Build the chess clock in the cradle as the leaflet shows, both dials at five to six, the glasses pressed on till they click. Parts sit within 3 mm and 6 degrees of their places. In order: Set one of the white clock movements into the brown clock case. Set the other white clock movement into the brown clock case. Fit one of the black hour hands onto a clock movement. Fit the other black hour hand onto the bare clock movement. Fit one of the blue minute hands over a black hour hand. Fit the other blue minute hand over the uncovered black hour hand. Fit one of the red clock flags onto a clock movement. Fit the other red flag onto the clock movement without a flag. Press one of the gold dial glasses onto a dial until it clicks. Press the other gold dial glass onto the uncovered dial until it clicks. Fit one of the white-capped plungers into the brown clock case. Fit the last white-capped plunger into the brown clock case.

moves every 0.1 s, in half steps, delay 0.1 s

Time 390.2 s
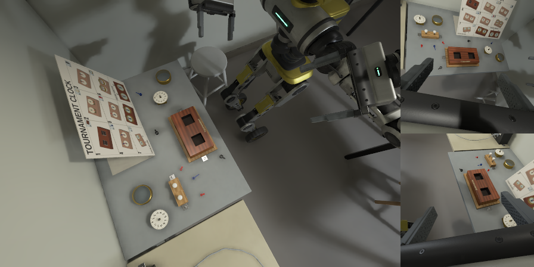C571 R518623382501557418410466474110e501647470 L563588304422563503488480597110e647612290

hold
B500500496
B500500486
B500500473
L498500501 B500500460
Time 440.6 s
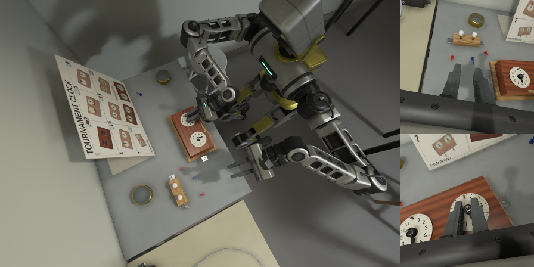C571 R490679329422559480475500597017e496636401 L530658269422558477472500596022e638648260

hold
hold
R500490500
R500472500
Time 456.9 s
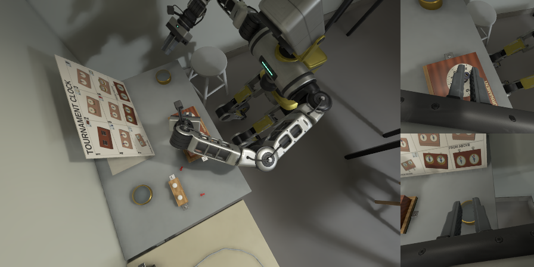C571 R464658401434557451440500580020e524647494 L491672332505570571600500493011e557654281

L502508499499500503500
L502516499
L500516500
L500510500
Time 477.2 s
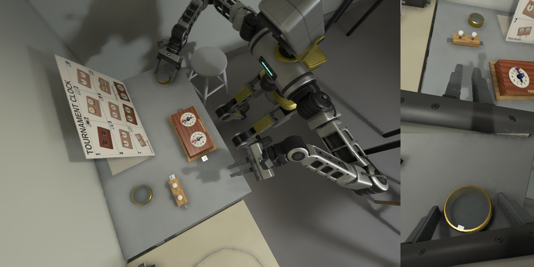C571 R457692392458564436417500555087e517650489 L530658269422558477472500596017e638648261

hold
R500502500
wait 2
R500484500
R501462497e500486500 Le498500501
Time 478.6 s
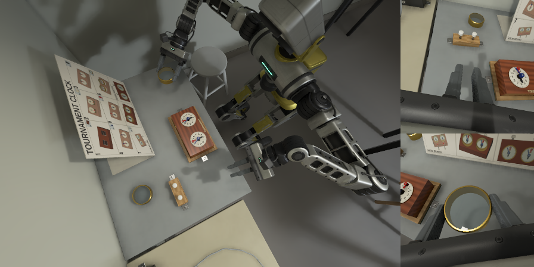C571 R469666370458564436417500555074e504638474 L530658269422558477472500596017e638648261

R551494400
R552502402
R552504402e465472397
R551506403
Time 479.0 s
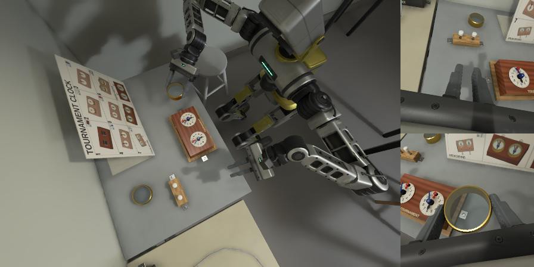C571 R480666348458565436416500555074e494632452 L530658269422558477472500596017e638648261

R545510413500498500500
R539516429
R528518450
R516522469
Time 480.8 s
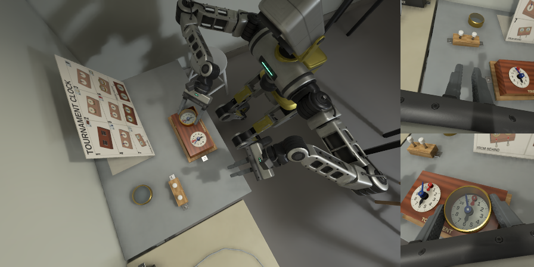C571 R490678328458564436417500555074e490635431 L530658269422558477472500596017e638648261

R501508502
R502512503
R504516507
R505524509
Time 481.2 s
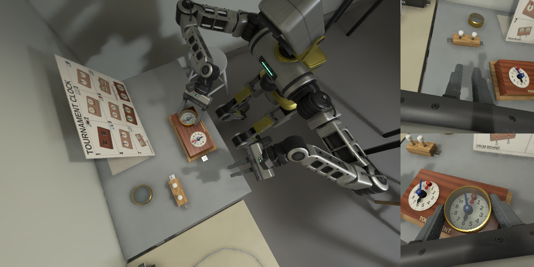C571 R490679328457563435416500555074e490636431 L530658269422558477472500596017e638648261

R507532512
R507536515
hold
R508536514
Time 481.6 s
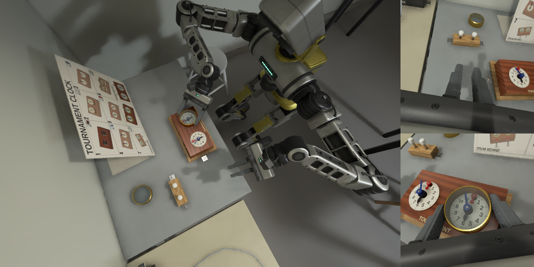C571 R490679328456560433416500555074e489638432 L530658269422558477472500596017e639648261

hold
R508534514
R506526510
R504516507
R502508503e502488492
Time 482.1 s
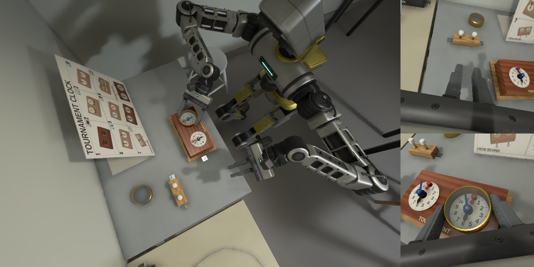C571 R490679328456560433416500555074e490638432 L530658269422558477472500596017e639648261

R501500502e504482491
R500498500 L500500500
R500494500503502498500
hold
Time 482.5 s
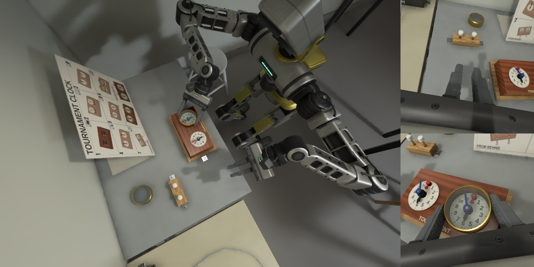C571 R490679328458563435416500555074e490636431 L530658269422558477472500596017e638648261

hold
hold
R500500500
R500502500
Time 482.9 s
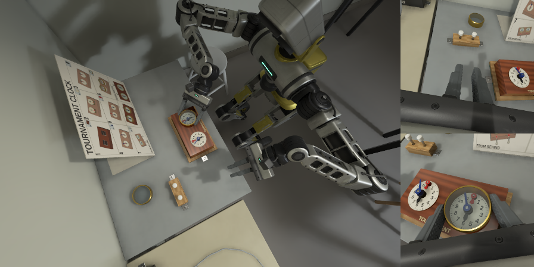C571 R490679328458564436416500555074e490636431 L530658269422558477472500596017e639648261

hold
R500502500500500500513
hold
hold
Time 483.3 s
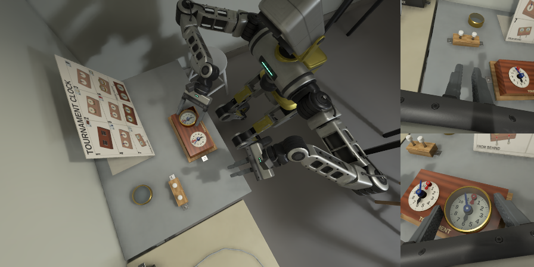C571 R490679328458563435416500555087e490636431 L530658269422558477472500596017e639648261

hold
R501498502 L497500499500498500500
R501480502 L479504496
R499456503 L458508493500496500500
R495438510500504500500 L430512489499490503500e427490481
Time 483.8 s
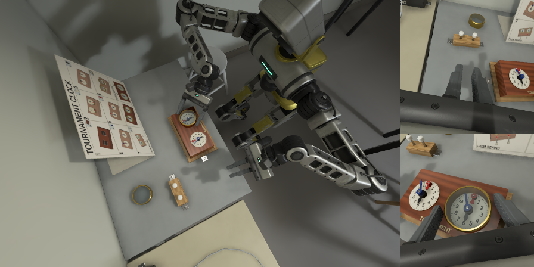C571 R490676328458564435416500555087e490634432 L527658268422558476471500596017e634647259

R489430528500508500500 L409516486499486503540e404488482
R479436558499510503500 L393516483499484503540e384492487
R470452584499512503500 L385518481498482501540e377492496
R463468600497514502500 L381520482497480502539
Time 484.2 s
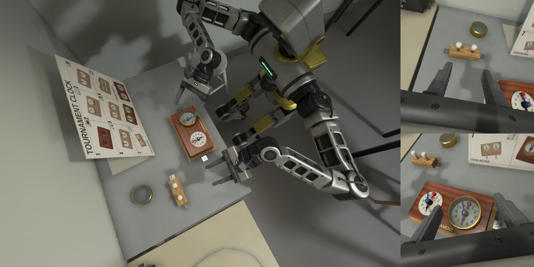C571 R488664335454563437419500559087e492629438 L510661265424557469463500593057e617646256

R462482606497514502500e528510607 L380518480498480504500
R463490607498514501500 L382520481498480504500
R463494607498516501500 L384522480498480504500
R460498607498516504500 L383526478499480503500
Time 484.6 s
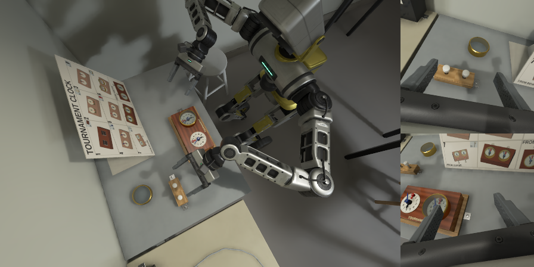C571 R480658358447561441426500567087e498630461 L484666261428555458450500586096e590645259

R462500606498516504500 L386530479499480503500
R465500606498514501500 L397534481498484504500
R464500605498514501500 L414536483498488504500
R466500594499512503500 L441534485498490501500
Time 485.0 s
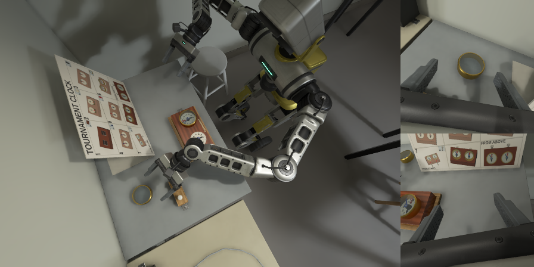C571 R471658384439559447435500576087e514642485 L457673256434554447437500578096e562649275

R472500581499510503500 L465532489498494501500
R478500560498508501500 L483520492
R484500543 L495508496501498502500
R492500521500502500500
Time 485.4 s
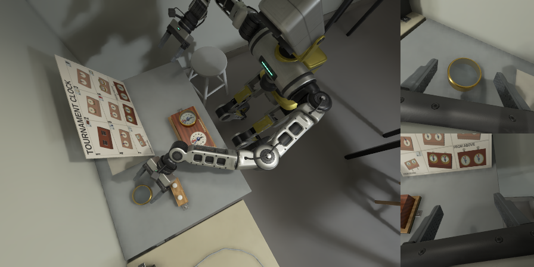C571 R465658400434557451440500580087e524647493 L450679254436553444434500575096e557652280

R498500508 L500500500500500500500
L500500500
hold
L500502500
L495514496
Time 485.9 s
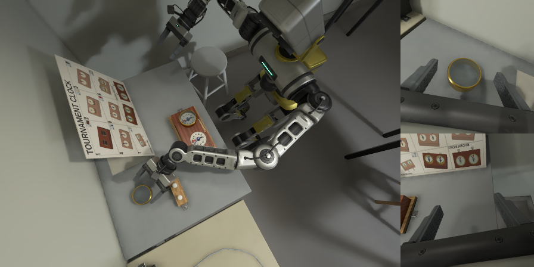C571 R464658402434557451441500580087e524647494 L450679254436553444434500575096e557652280

L488526491
L485532491
L486532490
L489532490
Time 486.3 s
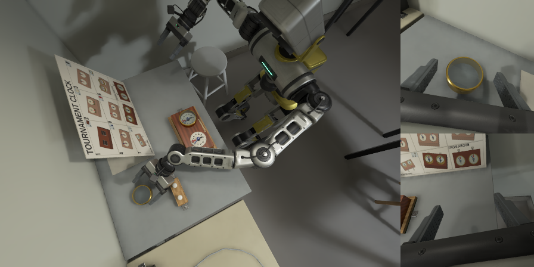C571 R465658402434557451441500581087e524647494 L448684253436553444434500575096e555655283

L489528490
L490522492500502500500
L493518493
L495512496
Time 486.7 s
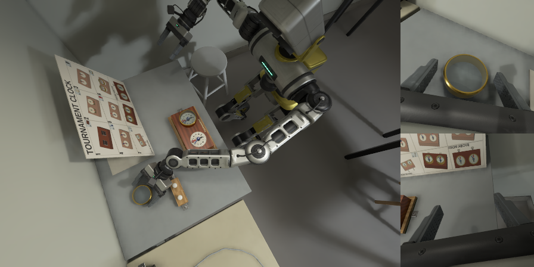C571 R464658402434557451441500581087e524647494 L446690250436553444434500576096e553657286

L496506498500500500466
L499504498
hold
L500502500
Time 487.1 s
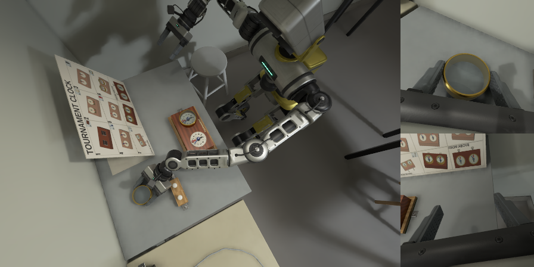C571 R465658402434557451441500580087e524647494 L445691250436553445434500576074e552657287

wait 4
L498484501500502500500
L499460503500506500500
L507432512500514500500
L518418522500524500500e544458445
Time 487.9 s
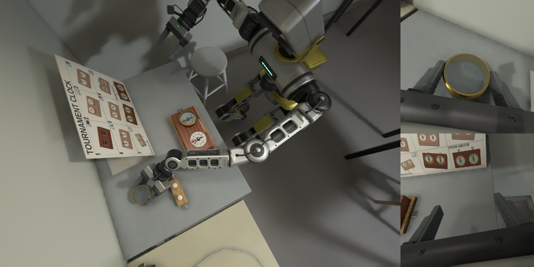C571 R464658402434557451441500580087e524647494 L445686251434553447437500578074e554654284

L537416541500532500500
L556426560500538500500
L571444574500540500500
L578462581502542499500
